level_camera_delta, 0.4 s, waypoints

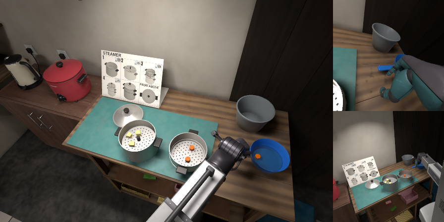R 238 777 399, -14 98 13, 86 6 51, 19, tips 15 21 122, 15 74 123, 6 36 87, -9 31 78, -18 32 70. Base. Camera 889, -5 77 64, 100 7 0

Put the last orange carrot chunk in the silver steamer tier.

R635519493530491521501t500500500i499500501m500500499r500499499l500501500
